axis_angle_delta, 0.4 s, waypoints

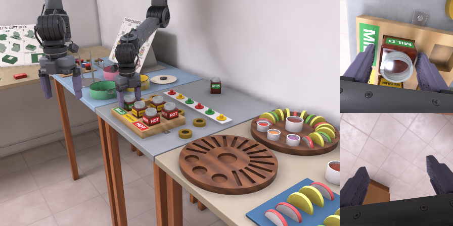R 546 -276 208, 5 0 -100, 49 87 2, 94. L 333 -24 56, 0 0 -100, -25 97 0, 68. Base. Camera 1561 -265 573, -86 29 -42, 33 94 -3

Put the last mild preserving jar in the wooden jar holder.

right position: 0.0 0.0 0.0; rotation: 0.10 -0.62 0.78 0.5
left position: 0.3 0.9 6.0; rotation: 0.20 -0.35 0.92 0.3
base: 0.0 0.0 0.0
